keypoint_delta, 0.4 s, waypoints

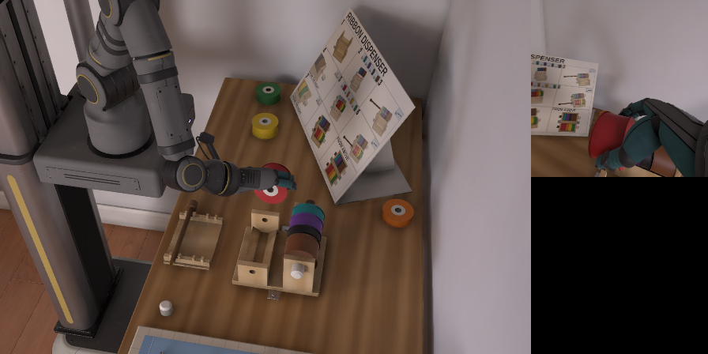R 13 860 859, 29 77 57, 95 -19 -23, 62, tips 13 3 105, 18 77 105, 3 78 105. Base. Camera 1024, 0 70 71, 100 0 0

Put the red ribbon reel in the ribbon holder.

R470569472533484511501471525t503544489i499467495m500483498 B500500500
